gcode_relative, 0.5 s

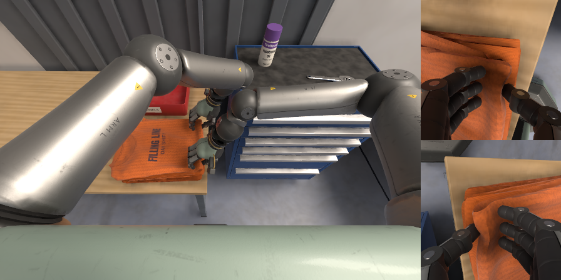R 404 45 891, -3 43 -90, -5 90 43, 23, tips 0 -22 144, 23 18 147, 0 19 146, -23 16 146. L 582 53 888, -2 43 -90, 4 -90 -43, 23, tips 0 22 144, 23 -16 146, 0 -19 147, -23 -19 147. Base. Head 0 57. Camera 126 -2 1480, 54 0 -84, 0 -100 0

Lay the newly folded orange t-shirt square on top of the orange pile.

T1 G91 G1 X0.4 Y-9.0 Z5.3 A-2.4 B-0.2 C-0.4 S45.4
T1 M100 (thumb) 0.0 0.2 0.2
T1 M100 (index) 0.0 2.9 0.4
T1 M100 (middle) 0.0 5.3 0.1
T1 M100 (ring) 0.0 5.5 -0.1
T2 G91 G1 X-0.2 Y-8.6 Z5.0 A-2.2 B0.2 C-0.2 S45.0
T2 M100 (thumb) 0.0 0.6 -1.2
T2 M100 (index) 0.0 -5.5 -0.6
T2 M100 (middle) 0.0 -2.0 -0.7
T2 M100 (ring) 0.0 -1.7 -0.7
